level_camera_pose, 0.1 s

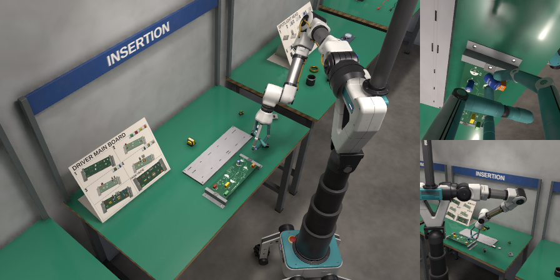R 216 1411 1338, -23 93 -28, 66 -6 -75, 41, tips 0 53 154, 12 6 202, -12 5 201. Base. Camera 1513, 0 71 70, 100 0 0
R554853584477593472566494425041t500500500i500500500m500500500 B500500500

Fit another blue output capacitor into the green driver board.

R551853584485591462561478424026i492499498m507499498
